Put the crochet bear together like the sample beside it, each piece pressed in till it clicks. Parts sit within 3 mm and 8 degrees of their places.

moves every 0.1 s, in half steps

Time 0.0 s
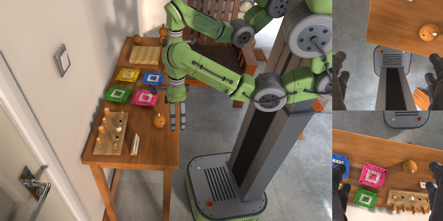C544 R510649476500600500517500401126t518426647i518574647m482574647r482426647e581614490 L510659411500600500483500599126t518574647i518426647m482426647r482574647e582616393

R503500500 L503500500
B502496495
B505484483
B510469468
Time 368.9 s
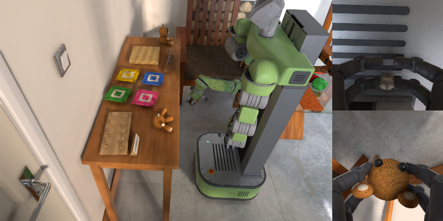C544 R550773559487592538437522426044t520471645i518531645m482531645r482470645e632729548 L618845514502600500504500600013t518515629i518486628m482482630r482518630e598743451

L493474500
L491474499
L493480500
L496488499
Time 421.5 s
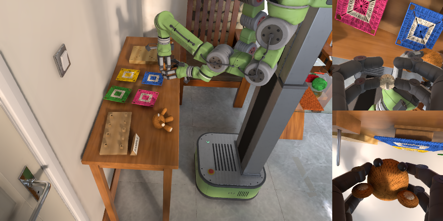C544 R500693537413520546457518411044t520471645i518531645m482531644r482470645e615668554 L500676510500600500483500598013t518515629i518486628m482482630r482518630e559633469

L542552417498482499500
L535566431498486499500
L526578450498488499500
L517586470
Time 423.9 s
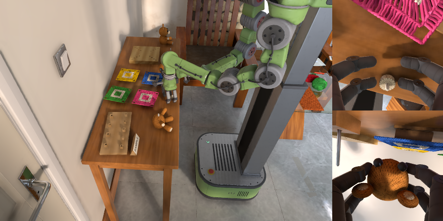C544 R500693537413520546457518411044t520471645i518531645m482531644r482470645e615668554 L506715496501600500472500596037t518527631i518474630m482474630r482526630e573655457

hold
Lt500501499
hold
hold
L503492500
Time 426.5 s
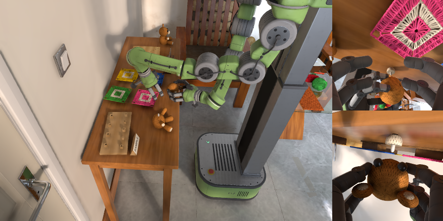C544 R512698497422523559444518419044t520471645i518531645m482531644r482470645e593669528 L489695483532594514457501590043t518530631i518471630m482470630r482530630e544636456

hold
hold
R503496502 L502498504
hold
hold
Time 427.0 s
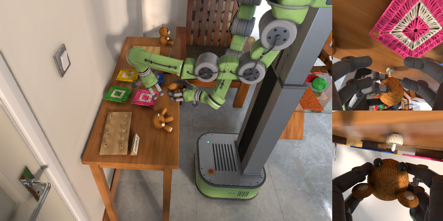C544 R512698497422523559444518419044t520471645i518531645m482531644r482470645e593669528 L489695484532594514457501590043t518530631i518471630m482470630r482530630e544636456

hold
R502502501
R502506501
R502510501
R500512500
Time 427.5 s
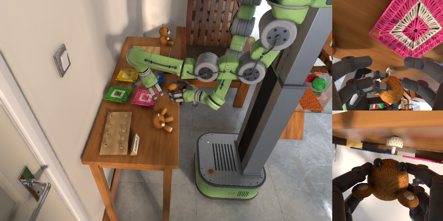C544 R512699497422523559444518419044t520471645i518531645m482531644r482470645e593669528 L489695484532594514457501590043t518530631i518471630m482470630r482530630e544636456

R500512500
R502510501
R502508501
R502508501
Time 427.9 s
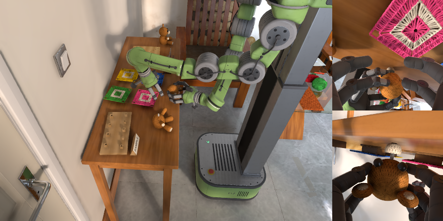C544 R511702497422522559444518419044t520471645i518531645m482531644r482470645e593669528 L489695484532594514457501590043t518530631i518471630m482470630r482530630e544636456

hold
R503502500
R503500500
hold
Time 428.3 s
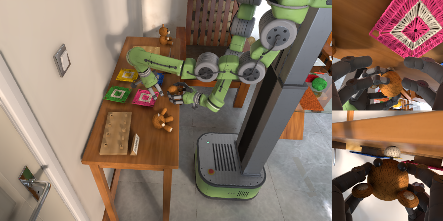C544 R511703497422523559444518419044t520471645i518531645m482531644r482470645e593669527 L489695484532594514457501590043t518530631i518471630m482470630r482530630e544636456

hold
R502500501
R502502501
R502504501
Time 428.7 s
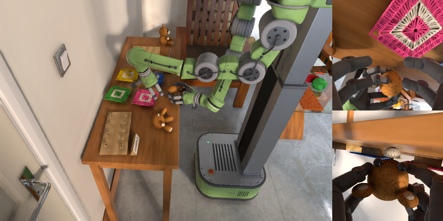C544 R511703497422523559444518419044t520471645i518531645m482531644r482470645e593669527 L489695484532594514457501590043t518530631i518471630m482470630r482530630e544636456

R503504502
R503504502
R505506504
R504508505500502497500
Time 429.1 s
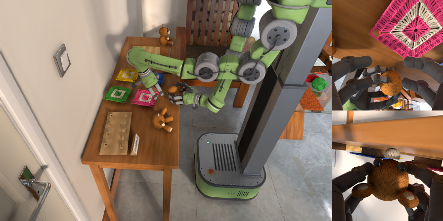C544 R512703497422522559444518419044t520471645i518530645m482531644r482469645e593669527 L489695484532594514457501590043t518530631i518471630m482470630r482530630e544636456

R504510505
R503512507
R504514508
R504516508
Rt498544475i500441460m500441461r500560460
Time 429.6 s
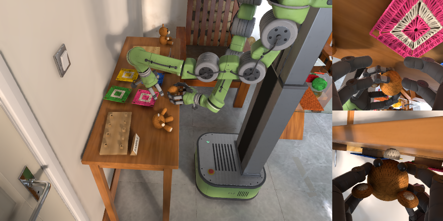C544 R512704497422522559444518419044t520471645i518530645m482531644r482469645e593669527 L489695484532594514457501590043t518530631i518471630m482470630r482530630e544636456

hold
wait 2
R503512507
R502508504
R502504504
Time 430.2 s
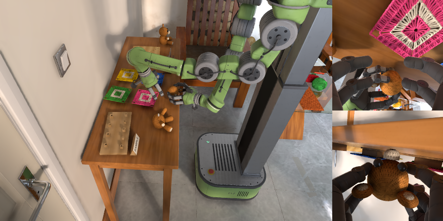C544 R512704497423523559444518419044t520471645i518530645m482531644r482469645e592669527 L489695484532594514457501590043t518530631i518471630m482470630r482530630e544636456

R500500503500500500500
R500496500
R500492500
R501490498
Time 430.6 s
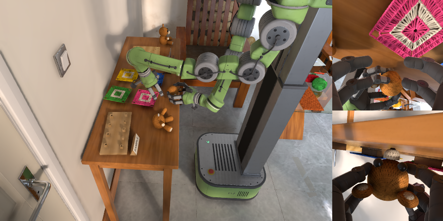C544 R511703497423523559444518419044t520471645i518530645m482531644r482469645e593670527 L489695484532594514457501590043t518530631i518471630m482470630r482530630e544636456

R503492500
R503494500
hold
R502498501
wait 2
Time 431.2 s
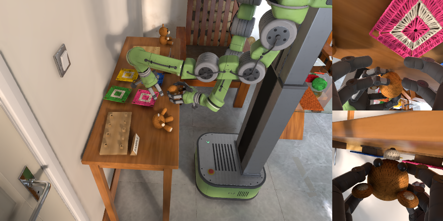C544 R511702497423523559444518419044t520471645i518530645m482531644r482469645e593669527 L489695484532594514457501590043t518530631i518471630m482470630r482530630e544636456

L502492494500498500500
L503480485501496498500
L503462472502492497500
Re500502500 L498446459502488497500e498458476
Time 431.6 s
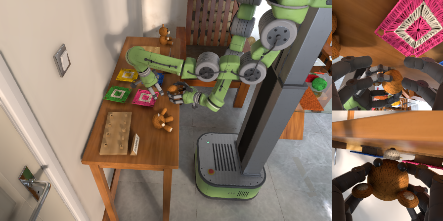C544 R511702497423523559444518419044t520471645i518530645m482531644r482469645e593669527 L489692481532593516455500589043t518530631i518471630m482470630r482530630e545634455

R503490500e500504500 L486438438505482496500e486444468
R502480501e502500504 L473440424506478495500
R500462500e503496507 L455454418507476493500
R500446497500498497500e503494507 L441472418506474492500e438472453
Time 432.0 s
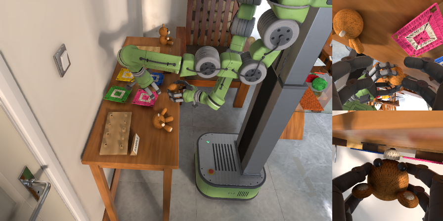C544 R512698497423523559444518419044t520471645i518530645m482531644r482469645e593669528 L483680467532591525442498581043t518530631i518471630m482470630r482530630e540624447

R494436488497496488500e499492502 L441488411507470490500
R486436478492494477500 L455496406509468491500
R482450470491492469500 L488500400507468493500
R482464467488490465500 L519500398507468493500
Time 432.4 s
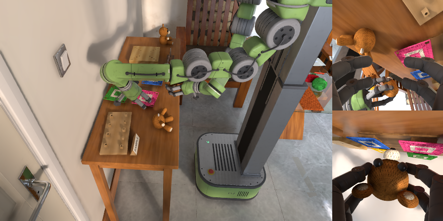C544 R509687494424534555449521417044t520471645i518530645m482531644r482469645e592668527 L474679450533587536427499569043t518530631i518471630m482470630r482530630e531621435

R482472467488490465500 L541506399507468493500
R481476469488490465500 L547516403507468493500
R479478470488490465500 L535532407507468493500
R478478469487490463500 L517546411507470493500
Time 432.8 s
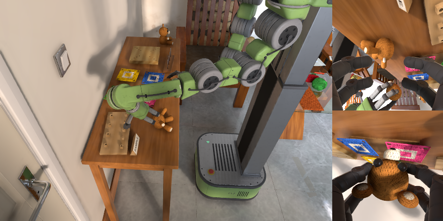C544 R505682485434560545463526411044t520471645i518530645m482531644r482469645e586664521 L481682427526583550412499547043t518530631i518471630m482470630r482530630e537624422

R478480469487490463500 L502552422506476492500
R476478468487490463500 L497548436505480494500
R478478469487488463500 L497532456502486497500
R479476470487488463500 L500518476500490500500
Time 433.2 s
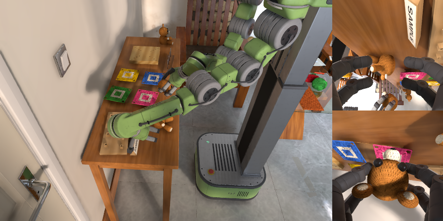C544 R500679478449579534477526406044t520471645i518530645m482531644r482469645e577657513 L481692413522579557406502533043t518530631i518471630m482470630r482530630e535628412

R479478470490490463500 L501506491
R479478470490490463500
R478478469487490463500
R476478468487490463500
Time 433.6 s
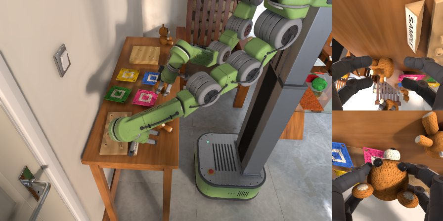C544 R495675471470592524491522403044t520471645i518530645m482531644r482469645e565647507 L480693412521579557405502531043t518530631i518471630m482470630r482530630e535628411

R476480468487490463500
R479482468487490463500
R483484473489490467500
R485488479490492473500 L503496502
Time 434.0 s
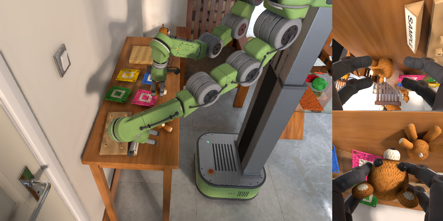C544 R491672464494599515502515401044t520471645i518530645m482531644r482469645e552634502 L480693411521580557405502531043t518530631i518471630m482470630r482530630e535628412

R492500487492494484500
R498510496496498492500
R503508500
hold
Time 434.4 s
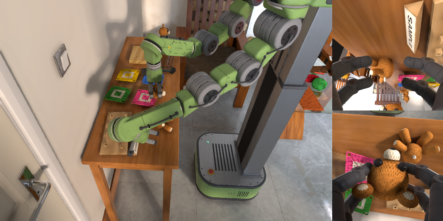C544 R490673462502599512506511401044t520471645i518530645m482531644r482469645e547631501 L480693411521580557405502531043t518530631i518471630m482470630r482530630e535628412

hold
hold
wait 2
R504498505
L505496504
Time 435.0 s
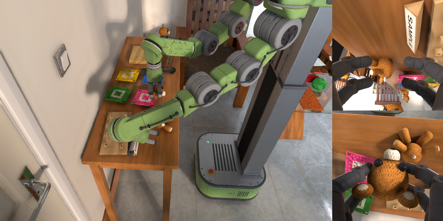C544 R490673462502599511506511401044t520471645i518530645m482531644r482469645e547632501 L480693411521580557405502531043t518530631i518471630m482470630r482530630e535628411

hold
hold
hold
R505502496
R508508486
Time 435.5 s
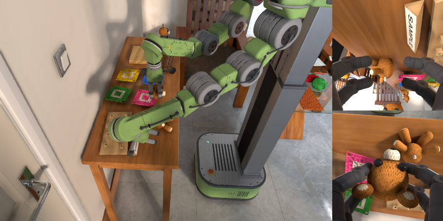C544 R490674461502599512506511401044t520471645i518530645m482531644r482469645e548632501 L480693412521580557405502531043t518530631i518471630m482470630r482530630e535628412

R513520468498498499500
R517530453
R517536446499498502500
R517538448
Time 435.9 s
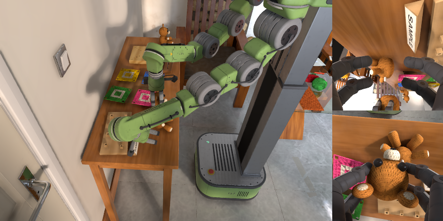C544 R492680452502599511507511401044t520471645i518530645m482531644r482469645e548632496 L480693412521580557405502531043t518530631i518471630m482470630r482530630e535628412

R513540468
R508536486
R504526498497500500500
R503514502
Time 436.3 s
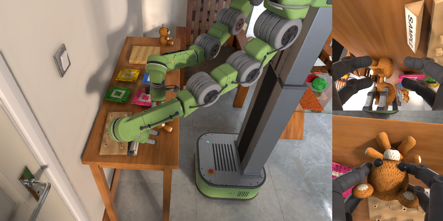C544 R493687447502599511507511401044t520471645i518530645m482531644r482469645e549633494 L480693412521580557405502531043t518530631i518471630m482470630r482530630e535628412

hold
R503500502
hold
hold
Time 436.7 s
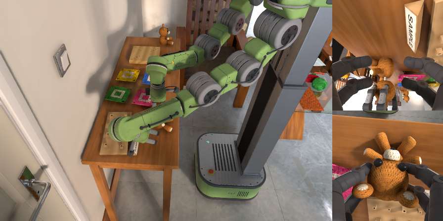C544 R494689447502599510507510401044t520471645i518530645m482531644r482469645e549633494 L480693412521580557405502531043t518530631i518471630m482470630r482530630e535628412

R502500504
R502504504
R502512504
R505518504
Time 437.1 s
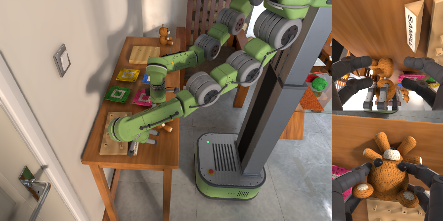C544 R493690447502599510507510401044t520471645i518530645m482531644r482469645e549634494 L480693412521580557405502531043t518530631i518471630m482470630r482530630e535628412

R506524505
R510530507501500498500
R512536511
R513542512504500495500
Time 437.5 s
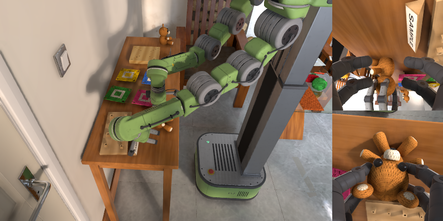C544 R494693447501599510507510401044t520471645i518530645m482531644r482469645e549634494 L481693412521580557405502531043t518530631i518471630m482470630r482530630e535628412

R514542515
R514546515
hold
R514544515
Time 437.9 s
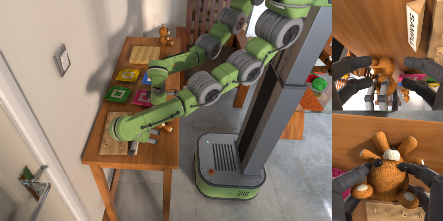C544 R494693447500599510507510401044t520470645i518530644m482531644r482469644e549634494 L481693412520580557405502531043t518530631i518471630m482470630r482530630e535628411

R512538514
R512528511504500495500
R509514509502500497500
R505498506501500498500
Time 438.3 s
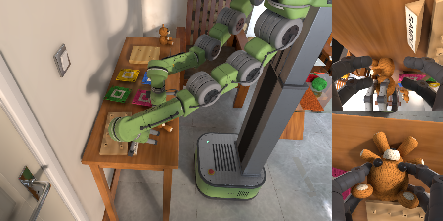C544 R494692447501599511507511401044t520470645i518530644m482531644r482469645e549634494 L480693412521580557405502531043t518530631i518471630m482470630r482530630e535628411

R504488505
R503482502498500499500
L505496504500500500500
R503490502
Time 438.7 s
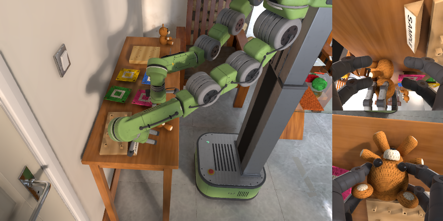C544 R494691447501599510507510401044t520470645i518530644m482531644r482469645e549634494 L480693412521579557405502531043t518530631i518471630m482470630r482530630e535628412

hold
hold
hold
R503502502
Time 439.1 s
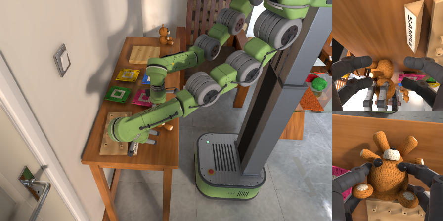C544 R493691447502599510507510401044t520470645i518530644m482531644r482469645e549634494 L480693412521579557405502531043t518530631i518471630m482470630r482530630e535628412

R503506502
R504508501
R503508502500500503500
hold
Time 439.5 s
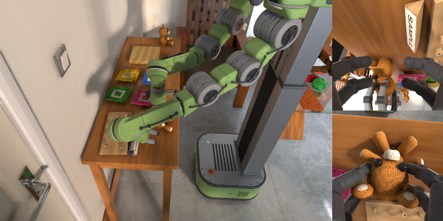C544 R494692447501599511507510401044t520470645i518530644m482531644r482469645e549634494 L480693412521579557405502531043t518530631i518471630m482470630r482530630e535628412

R503502502
hold
hold
Rt498535484i500451475m500451475r500550474
Rt499513497i500481496m500481496r500520496
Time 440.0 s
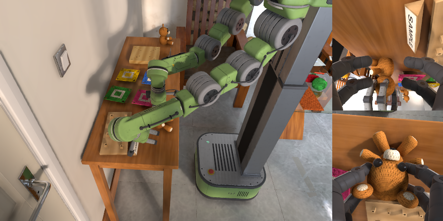C544 R494692447500599511506511401044t520470645i518530645m482531644r482469645e549634494 L480693412521579557405502531043t518530631i518471630m482470630r482530630e535628411

Rt500499500i500500501m500500501r500500501
R504502505t500499500i500501500m500501500r500499500
Rt500499500i500501500m500501500
Rt500499500i500501500m500501500r500500499
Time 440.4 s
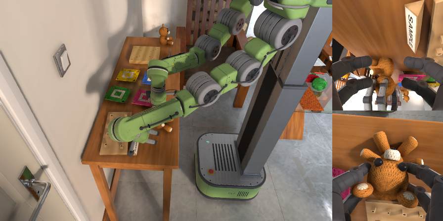C544 R494692447500599511507511401050t520467645i518534645m482534645r482466645e549634494 L480693412521579557405502531043t518530631i518471630m482470630r482530630e535628411

Rt499495500i500504500m500504500r500496500
Rt499487501i500512501m500512501r500488501
Rt499485501i500516501m500515501r500485501
Rt499490501i500511501m500510501r500489501
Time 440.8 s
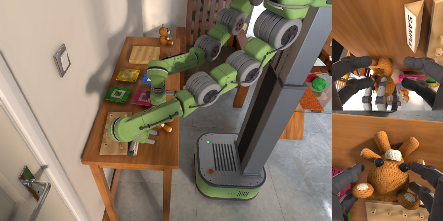C544 R494693447501599511507511401076t519454646i518546647m482546646r482454646e549635494 L480693412521579557405502531043t518530631i518471630m482470630r482530630e535628412

Rr500495500
Rr500499500
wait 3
R503496502
hold
hold
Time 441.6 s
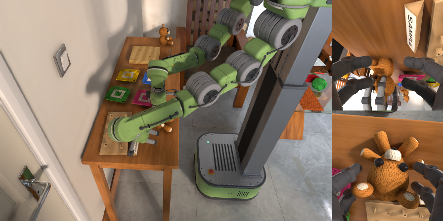C544 R494693447501599511507511401080t519452647i518548647m482548647r482452646e549634494 L480693412521579557405502531043t518530631i518471630m482470630r482530630e535628412

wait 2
R502492504497502500500t500495500i500505500m500505500r500495500 L504492501
R502484504494508501500 L507488497
R502474504489518502500 L510480493
R504462505486522502500 L514472491
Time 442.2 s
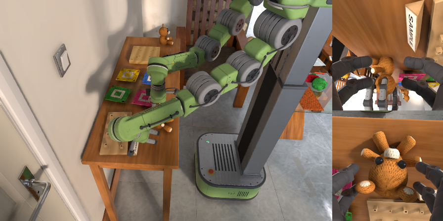C544 R494690447500600507500507400089t519447647i518553647m482552647r482447646e550636496 L481691411521579557405502531043t518530631i518471630m482470630r482530630e535627411

R504440505487518501500 L515462486
R504422505492512501500 L518454481
R503412507 L521452478
R503414512 L521452478
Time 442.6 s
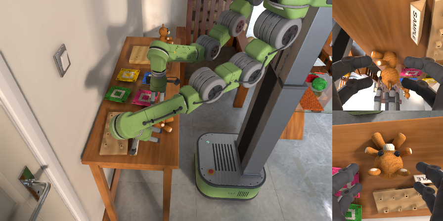C544 R494675448499600500491500400090t519447647i518553647m482553647r482447646e550635497 L484683406520580557405502531043t518530631i518471630m482470630r482530630e537621409

R504418522 L517460483
R502426531 L514466488
R503446530 L510476493
R504464522 L507484497e496494495
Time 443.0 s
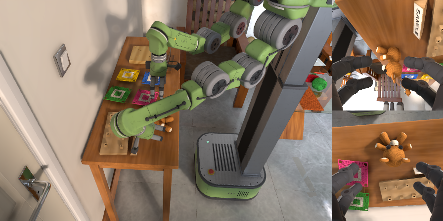C544 R494661452499600500491500400090t519447647i518553647m482553647r482447646e549627499 L486676403521579557405502531043t518530631i518471630m482470630r482530630e539615408

Le495502496
R502492504 L503496500
hold
hold
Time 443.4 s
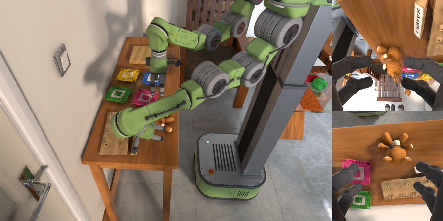C544 R494659453500600500491500400090t519447647i518553647m482553647r482447646e549624500 L486676402521579557405502531043t518530631i518471630m482470630r482530630e538615408

hold
hold
hold
hold
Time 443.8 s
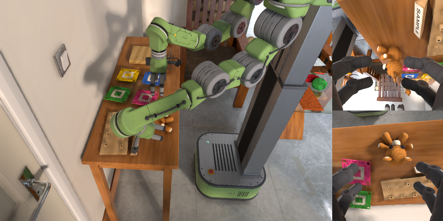C544 R494659453500600500491500400090t519447647i518553647m482553647r482447646e549624500 L486675403521579557405502531043t518530631i518471630m482470630r482530630e538615408

hold
hold
hold
hold
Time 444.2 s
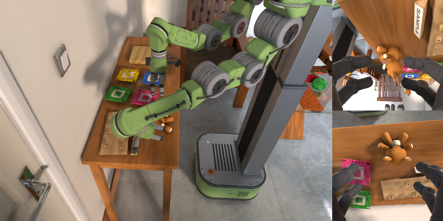C544 R494659453500600500491500400090t519447647i518553647m482553647r482447646e549624500 L486675402521579557405502531043t518530631i518471630m482470630r482530630e538615408

hold
hold
hold
hold
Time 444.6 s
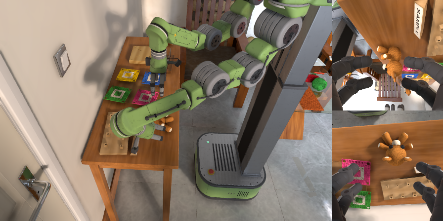C544 R494659453500600500491500400090t519447647i518553647m482553647r482447646e549624500 L486675402521579557405502531043t518530631i518471630m482470630r482530630e538615408

done
